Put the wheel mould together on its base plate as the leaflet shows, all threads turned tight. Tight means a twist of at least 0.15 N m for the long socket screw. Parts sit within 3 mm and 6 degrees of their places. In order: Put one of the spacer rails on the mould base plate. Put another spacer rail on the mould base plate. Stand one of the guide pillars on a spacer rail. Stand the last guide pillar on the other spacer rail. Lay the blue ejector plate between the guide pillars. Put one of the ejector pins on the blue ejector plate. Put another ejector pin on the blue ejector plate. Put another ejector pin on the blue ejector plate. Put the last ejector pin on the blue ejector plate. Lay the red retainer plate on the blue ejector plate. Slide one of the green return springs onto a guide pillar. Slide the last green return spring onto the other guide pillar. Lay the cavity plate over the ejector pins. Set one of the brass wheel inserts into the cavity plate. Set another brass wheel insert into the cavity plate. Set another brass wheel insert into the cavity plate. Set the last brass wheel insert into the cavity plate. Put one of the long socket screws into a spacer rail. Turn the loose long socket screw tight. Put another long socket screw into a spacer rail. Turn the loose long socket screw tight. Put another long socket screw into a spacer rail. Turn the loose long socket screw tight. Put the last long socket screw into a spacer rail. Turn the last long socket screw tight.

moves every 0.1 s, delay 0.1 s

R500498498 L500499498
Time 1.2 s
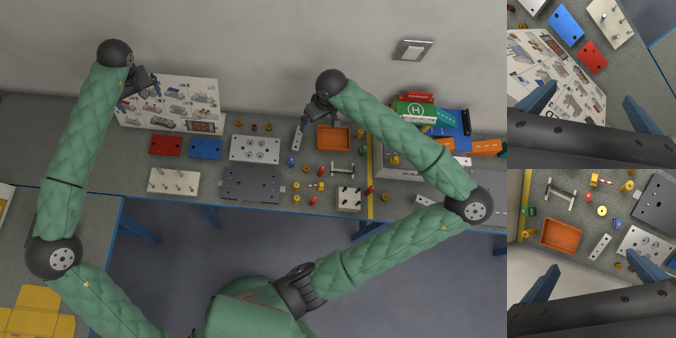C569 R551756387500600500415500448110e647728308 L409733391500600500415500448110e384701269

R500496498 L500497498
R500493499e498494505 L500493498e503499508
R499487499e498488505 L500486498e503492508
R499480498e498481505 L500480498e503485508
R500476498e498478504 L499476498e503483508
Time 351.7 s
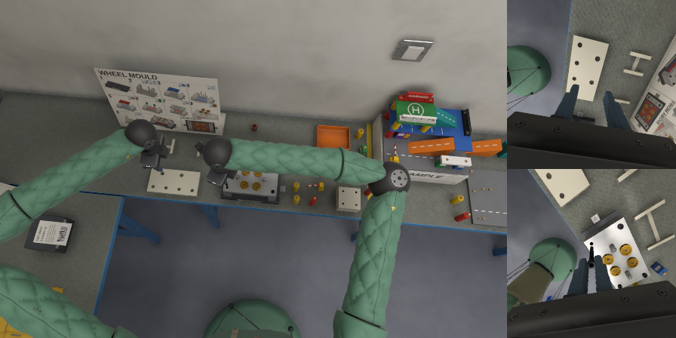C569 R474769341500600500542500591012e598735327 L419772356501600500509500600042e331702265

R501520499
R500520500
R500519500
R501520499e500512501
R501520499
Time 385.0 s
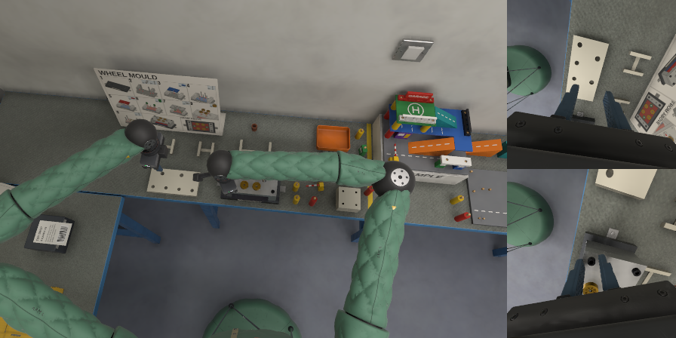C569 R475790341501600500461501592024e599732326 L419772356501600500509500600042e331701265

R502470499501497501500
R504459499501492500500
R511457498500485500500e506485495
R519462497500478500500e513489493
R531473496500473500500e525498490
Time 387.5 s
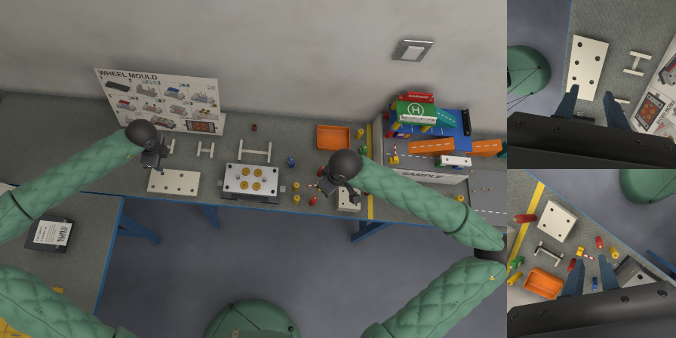C569 R560767333500600500427500432024e669740276 L419772356501600500509500600042e331702265

hold
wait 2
R499498499
R498498499
hold
hold
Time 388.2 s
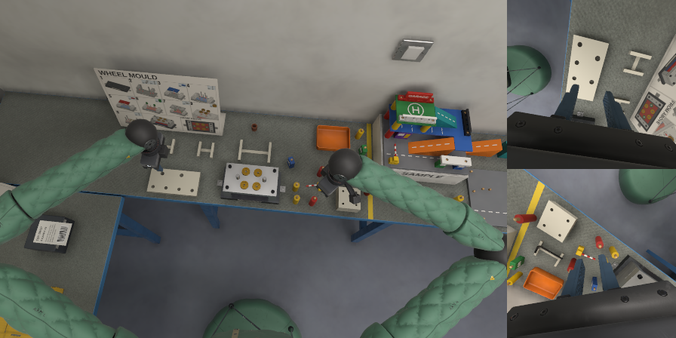C569 R559767333500600500427500432024e668740276 L419772356501600500509500600042e331702265

hold
hold
hold
hold
hold
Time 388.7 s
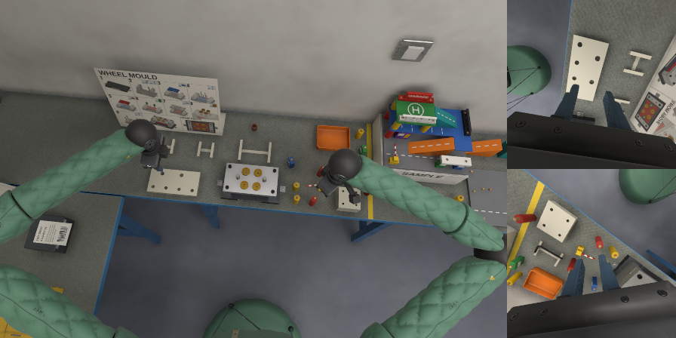C569 R559767333500600500427500432024e668740277 L419772356501600500509500600042e331702265

hold
hold
hold
hold
hold
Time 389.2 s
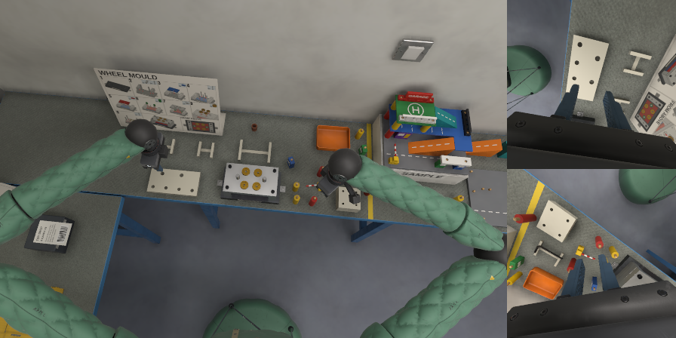C569 R559767333500600500427500432024e668740277 L419772356501600500509500600042e331702265

done
